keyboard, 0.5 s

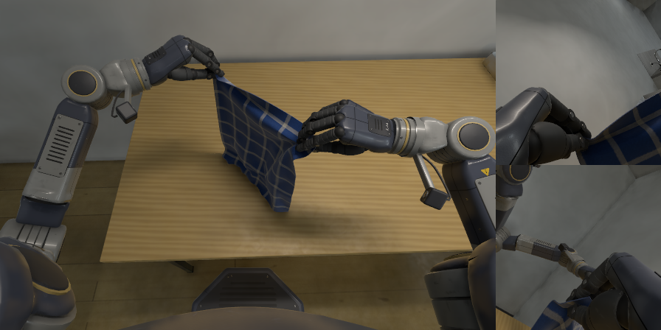R 103 365 250, -75 64 18, -64 -76 2, 0, tips 15 43 124, 21 51 126, 5 48 126, -12 47 121, -27 48 109. L -70 353 424, 72 63 28, -51 76 -39, 0, tips 14 -47 125, 22 -54 127, 4 -50 127, -12 -47 122, -28 -49 109. Base. Head 0 60. Camera 1478, 0 87 50, 100 0 0

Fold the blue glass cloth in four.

R> d32 f32 w32 l1 L> d34 f32 w34 k1 j1
